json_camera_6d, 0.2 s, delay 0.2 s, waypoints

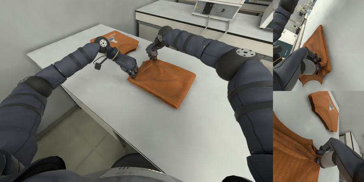R 113 -217 708, 27 50 82, -64 -54 54, 0, tips 13 36 125, 21 51 126, 4 52 126, -13 47 121, -28 49 109. L -26 -92 609, 24 43 87, -90 -24 37, 0, tips 14 -47 123, 23 -56 127, 4 -44 123, -13 -47 122, -27 -49 109. Base. Head 5 52. Camera 456, 0 -62 -79
{"right": {"position": [0.113, -0.217, 0.708], "rotation": [-0.716, 0.676, -0.175, -0.644, -0.542, 0.540], "gripper": 0.000, "thumb": [0.013, 0.036, 0.125], "index": [0.021, 0.051, 0.126], "middle": [0.004, 0.052, 0.126], "ring": [-0.013, 0.047, 0.121], "little": [-0.028, 0.049, 0.109]}, "left": {"position": [-0.026, -0.092, 0.609], "rotation": [-0.369, 0.869, -0.330, -0.898, -0.242, 0.367], "gripper": 0.000, "thumb": [0.014, -0.047, 0.123], "index": [0.023, -0.056, 0.127], "middle": [0.004, -0.044, 0.123], "ring": [-0.013, -0.047, 0.122], "little": [-0.027, -0.049, 0.109]}, "base": [0.000, 0.000, 0.000], "head": [0.089, 0.908]}

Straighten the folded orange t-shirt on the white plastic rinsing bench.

{"right": {"position": [0.110, -0.224, 0.709], "rotation": [-0.723, 0.666, -0.183, -0.639, -0.544, 0.544], "gripper": 0.051, "thumb": [0.015, 0.010, 0.124], "index": [0.021, 0.084, 0.125], "middle": [0.004, 0.077, 0.125], "ring": [-0.013, 0.077, 0.122], "little": [-0.028, 0.081, 0.110]}, "left": {"position": [-0.031, -0.095, 0.607], "rotation": [-0.369, 0.865, -0.341, -0.898, -0.237, 0.370], "gripper": 0.038, "thumb": [0.016, -0.018, 0.125], "index": [0.022, -0.076, 0.125], "middle": [0.002, -0.074, 0.126], "ring": [-0.013, -0.076, 0.122], "little": [-0.028, -0.077, 0.110]}, "base": [0.000, 0.000, 0.001], "head": [0.072, 0.905]}
